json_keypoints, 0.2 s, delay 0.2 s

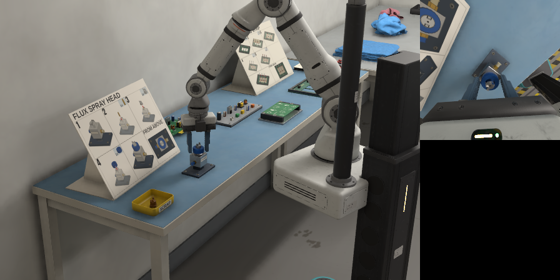R 417 290 84, 0 1 -100, -48 -88 -1, 47. Camera -1068 1532 918, 70 -61 -38, -66 -75 0
{"arm": {"points": [416.7, 289.4, 203.5, 432.9, 319.9, 83.8, 400.9, 260.8, 83.3]}}

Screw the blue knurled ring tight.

{"arm": {"points": [417.0, 289.8, 204.0, 425.1, 313.1, 84.2, 408.8, 267.8, 83.9]}}
